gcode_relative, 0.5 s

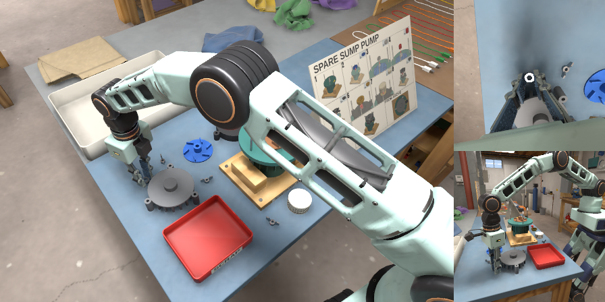R 628 259 23, 0 1 -100, 53 -85 0, 19. Base. Camera 65 292 724, 57 -30 -76, -50 -87 -3

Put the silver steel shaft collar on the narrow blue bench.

G91 G1 X0.3 Y0.4 Z-1.0 A0.0 B0.0 C0.0 S33.5
